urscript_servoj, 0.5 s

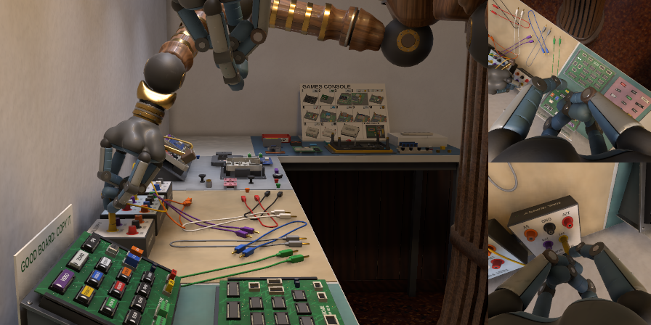R joints 15 105 -115 94 81 -48 56, 772 92 101, 37 21 -90, 78 45 43, 0, tips 0 20 149, 10 1 174, 0 -24 108, -10 1 174. L joints 73 102 -74 105 128 -102 26, 540 366 364, -22 -30 -93, -96 26 14, 0, tips 0 -19 150, 20 0 179, 0 24 109, -20 0 179. Torso joints 300. Base. Camera 581 1174 383, -6 -98 -18, -100 6 0
servoj([0.2669, 1.8288, -2.0042, 1.6482, 1.4121, -0.8367, 0.9756]) # right
rq_move(255) # right
set_thumb([0.000, 0.020, 0.149]) # right
set_index([0.010, 0.001, 0.174]) # right
set_middle([0.000, -0.024, 0.108]) # right
set_ring([-0.010, 0.001, 0.174]) # right
servoj([1.2772, 1.7799, -1.2887, 1.8287, 2.2370, -1.7731, 0.4553]) # left
rq_move(255) # left
set_thumb([0.000, -0.019, 0.150]) # left
set_index([0.020, 0.000, 0.179]) # left
set_middle([0.000, 0.024, 0.109]) # left
set_ring([-0.020, 0.000, 0.179]) # left
set_torso([0.300])
set_base([0.000, 0.000, 0.0000])

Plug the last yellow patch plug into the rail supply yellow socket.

servoj([0.2665, 1.8266, -2.0055, 1.6475, 1.4127, -0.8364, 0.9739]) # right
set_thumb([0.000, 0.026, 0.141]) # right
set_index([0.023, 0.001, 0.177]) # right
set_middle([0.000, -0.026, 0.114]) # right
set_ring([-0.023, 0.000, 0.177]) # right
servoj([1.2773, 1.7789, -1.2897, 1.8293, 2.2363, -1.7727, 0.4553]) # left
set_thumb([0.000, -0.026, 0.141]) # left
set_middle([0.000, 0.026, 0.114]) # left
set_base([0.000, 0.000, -0.0002])
